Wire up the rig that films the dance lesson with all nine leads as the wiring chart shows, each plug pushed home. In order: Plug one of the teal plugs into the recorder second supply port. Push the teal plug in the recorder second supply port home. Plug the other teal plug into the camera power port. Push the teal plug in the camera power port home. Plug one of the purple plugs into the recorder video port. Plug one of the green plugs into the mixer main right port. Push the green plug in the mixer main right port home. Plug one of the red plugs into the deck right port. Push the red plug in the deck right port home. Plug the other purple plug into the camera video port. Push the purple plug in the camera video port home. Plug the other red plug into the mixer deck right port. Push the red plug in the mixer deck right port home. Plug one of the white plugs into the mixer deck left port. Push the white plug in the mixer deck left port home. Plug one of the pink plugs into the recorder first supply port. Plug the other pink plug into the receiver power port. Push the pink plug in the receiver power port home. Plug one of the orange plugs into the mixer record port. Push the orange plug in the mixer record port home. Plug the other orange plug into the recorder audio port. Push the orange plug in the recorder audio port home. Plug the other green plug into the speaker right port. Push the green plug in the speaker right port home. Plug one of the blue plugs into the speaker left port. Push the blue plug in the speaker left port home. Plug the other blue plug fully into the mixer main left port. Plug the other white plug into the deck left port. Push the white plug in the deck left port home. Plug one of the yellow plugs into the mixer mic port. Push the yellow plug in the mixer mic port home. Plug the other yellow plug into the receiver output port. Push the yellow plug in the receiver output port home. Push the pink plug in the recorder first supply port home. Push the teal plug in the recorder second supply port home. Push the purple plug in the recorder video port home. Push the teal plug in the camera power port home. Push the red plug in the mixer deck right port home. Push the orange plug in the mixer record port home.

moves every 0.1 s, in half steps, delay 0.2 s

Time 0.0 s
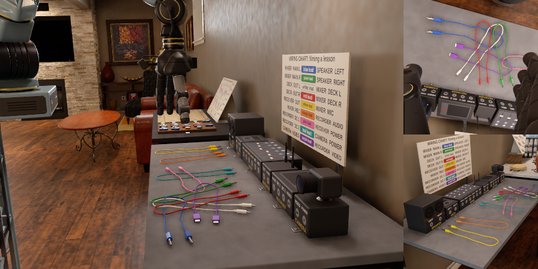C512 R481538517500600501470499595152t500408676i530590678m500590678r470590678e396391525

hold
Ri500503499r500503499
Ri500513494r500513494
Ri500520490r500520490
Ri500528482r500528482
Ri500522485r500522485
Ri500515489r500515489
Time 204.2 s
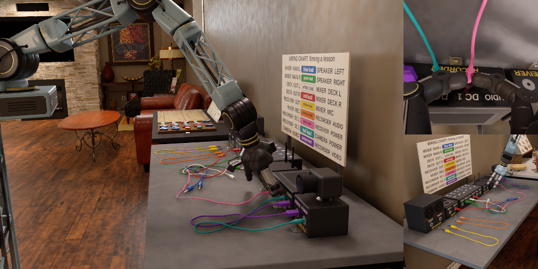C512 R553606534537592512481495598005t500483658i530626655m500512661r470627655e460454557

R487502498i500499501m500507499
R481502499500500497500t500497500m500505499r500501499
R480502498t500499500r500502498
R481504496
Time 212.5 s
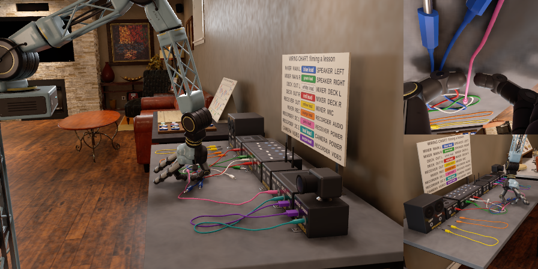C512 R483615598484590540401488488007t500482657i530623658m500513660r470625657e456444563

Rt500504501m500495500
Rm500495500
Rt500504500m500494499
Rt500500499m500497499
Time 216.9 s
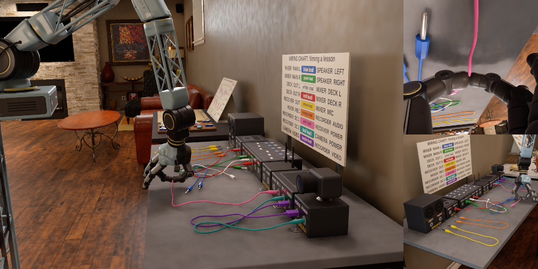C512 R469612578484590541402488487000t500488657i530595676m500505660r470594676e451438548

R500506500
hold
hold
hold
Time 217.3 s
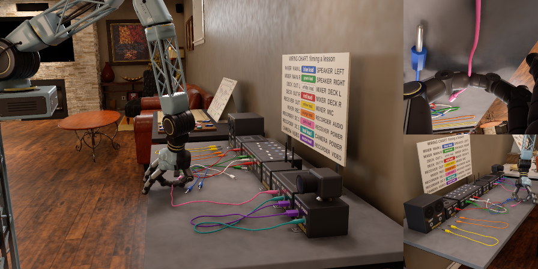C512 R469614578484590540402488488000t500488657i530594677m500505660r470594676e452439547

hold
R499500502
hold
hold
Ri500501500
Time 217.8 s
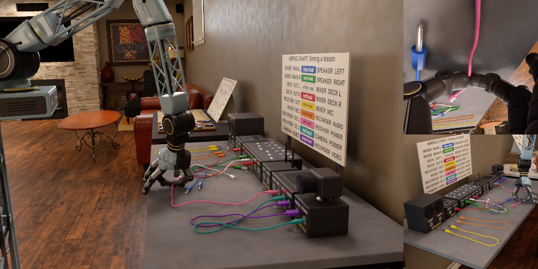C512 R469614578484590540402488488000t500488657i530594677m500505660r470594676e452439547

Rt500506496i500505497m500491493r500505498
Rt500497499i500517491m500503498r500517491
Rt500489502i500523486m500514500r500519489
Rt500487503i500521486m500517501r500521487
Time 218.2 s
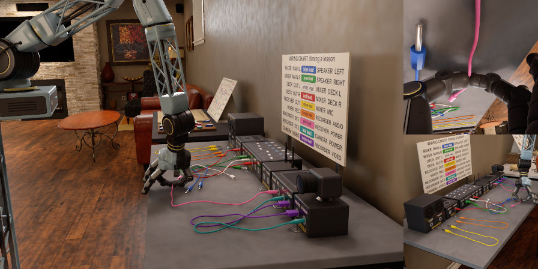C512 R469614578484590540402488488000t500488657i530596675m500505660r470597675e452439547

Rt500488501i500515488m500516501r500517487
Rt500494500i500510492m500508501
Rt500498499m500502500
Rr500503497
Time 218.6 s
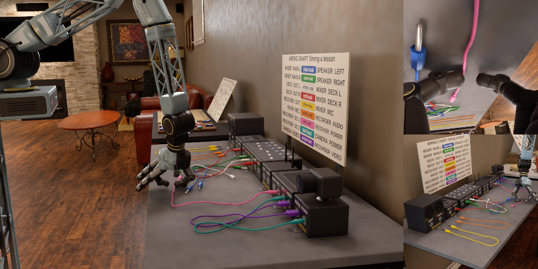C512 R469614578484590540402488488023t500476659i530620660m500522660r470621661e452439547

Rr500503497
Rr500503497
Rr500506495
hold
hold
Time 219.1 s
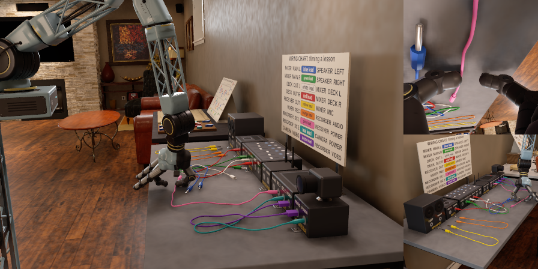C512 R469614578484590540402488488025t500475658i530625657m500523660r470618663e452439547

hold
R500492500
R500482500
R500470500
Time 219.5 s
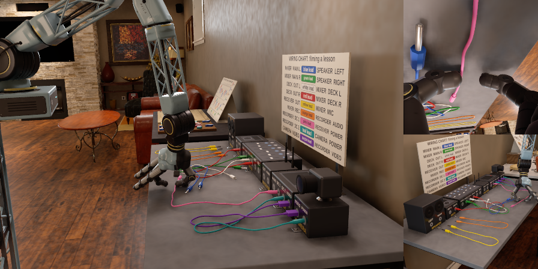C512 R469614578484590540402488488025t500475658i530625657m500523660r470624657e452439547

R500460500
R500454500
R500452500
R499466502
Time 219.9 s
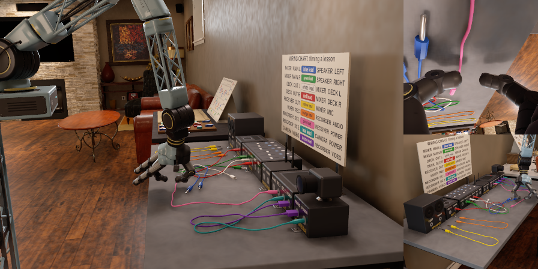C512 R469607578484590540401488488025t500475658i530625657m500523660r470624657e448432550

hold
hold
hold
hold
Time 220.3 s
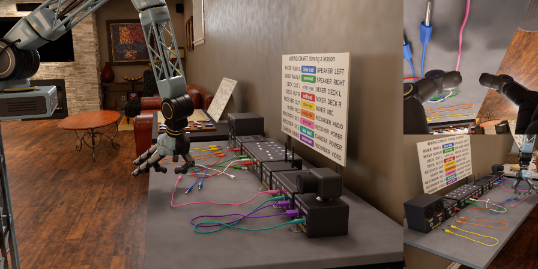C512 R469601578484590540401488488025t500475658i530625657m500523660r470624657e446428551

R500476500
R500450500t500502499i500498502m500496498r500499501e474460506
R500430500t500501500i500499500m500499500r500500499
R498422499t500502499m500497499r500499500
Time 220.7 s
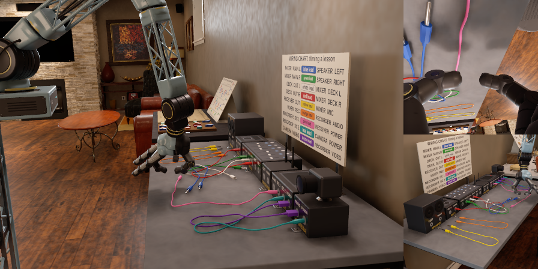C512 R469598578484590540402488488025t500475658i530625657m500523660r470624657e444424552

R502416501t500501500i500501499m500501501r500501499
R500412500i500505496r500505496
R500412500i500505496r500505496
R500418500e448448512
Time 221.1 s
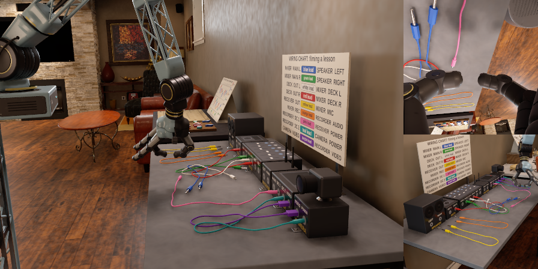C512 R469581578484590540401488488021t500476657i530621660m500521660r470620661e433411556

R500450500
R500482500
hold
hold
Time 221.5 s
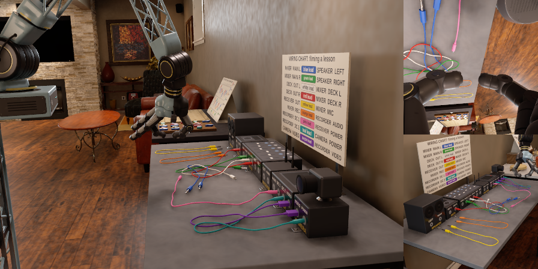C512 R468568578484590540401488488022t500476658i530624658m500522660r470624658e426403558

hold
R500500500
R502500504501500498500
R506500509502502497500
